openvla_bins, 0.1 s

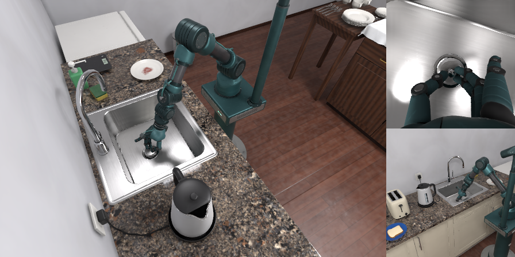R -224 104 1241, -36 77 53, -70 -60 38, 11, tips 0 -15 144, 35 84 143, 12 16 146, -12 13 146, -35 86 142. Camera 1822, 0 -61 -79

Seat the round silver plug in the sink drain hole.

128 130 130 128 128 128 0 128 128 128 128 128 128 128 128 128 128 128 128 128 128 128
